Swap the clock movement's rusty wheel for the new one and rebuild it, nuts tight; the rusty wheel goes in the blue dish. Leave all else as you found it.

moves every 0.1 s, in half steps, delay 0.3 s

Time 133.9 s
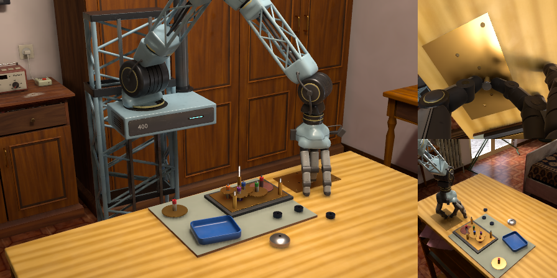C521 R576672619499600504509504400013t500480675i530598676m500516677r470594676e503523653

R498502500t500493500i500511494m500508501r500512494
R498486500t500492501i500515491m500510502r500516491
R500464500i500515490m500511502r500520488
R500438500t500498501i500511492m500506502
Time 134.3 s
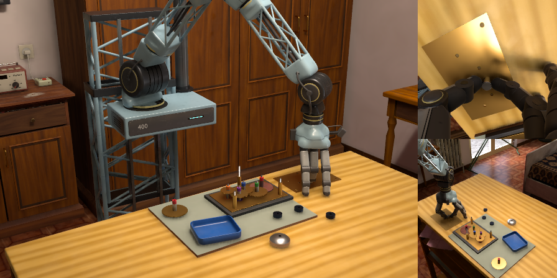C521 R576672619499600504506504400015t500478675i530599675m500517676r470596675e503523653

R496420497500498500500i500511491m500501500r500510493
R482410489i500509492m500498500r500508494
R465408478500500500500i500507494r500507495
R439426463
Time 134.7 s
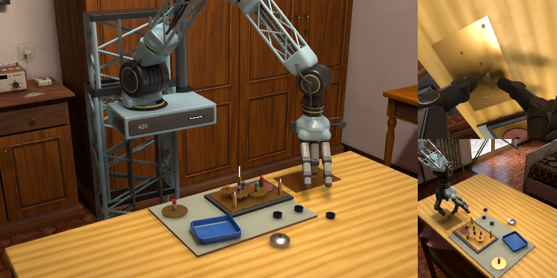C521 R576664619499600504506504400032t500472676i530616664m500527678r470617663e500520655

R421450452498502500500
R408476444
R404490443498502502500r500501499
R403500441498502502500
